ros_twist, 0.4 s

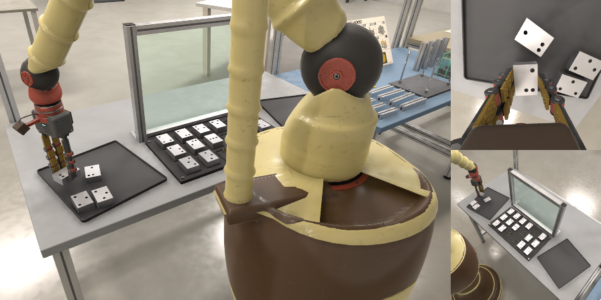R 452 526 68, 0 0 -100, -76 -65 0, 41. Base. Camera -433 364 648, 80 -28 -54, -31 -95 4

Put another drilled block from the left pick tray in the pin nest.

twist: {linear: {x: 0.005, y: -0.019, z: 0.018}, angular: {x: 0.00, y: 0.00, z: 0.07}}
gripper: {position: 0.031}
cmd_vel: {linear: {x: 0.000, y: 0.000}, angular: {z: 0.000}}
